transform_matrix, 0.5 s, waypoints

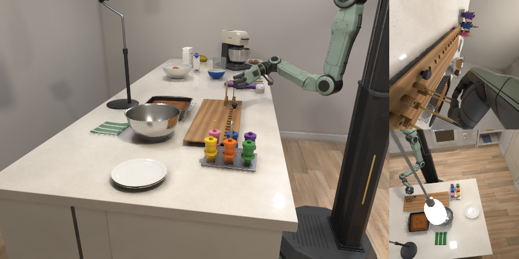R 578 -174 158, 88 -22 -42, 25 97 0, 0, tips 22 46 129, 25 64 131, 8 52 89, -14 48 80. Base. Camera 496 1556 588, 16 -91 -38, -98 -17 0
matrix: -0.411 0.247 0.878 0.578 0.103 0.969 -0.225 -0.174 -0.906 -0.002 -0.423 0.158; gripper: 0.000; thumb: 0.022 0.046 0.129; index: 0.025 0.064 0.131; middle: 0.008 0.052 0.089; ring: -0.014 0.048 0.080
base: 0.000 0.000 0.000

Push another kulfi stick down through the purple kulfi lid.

matrix: -0.411 0.247 0.878 0.578 0.103 0.969 -0.225 -0.174 -0.906 -0.002 -0.423 0.159; thumb: 0.025 0.063 0.119; index: 0.029 0.046 0.120; middle: 0.008 0.052 0.082; ring: -0.014 0.048 0.074
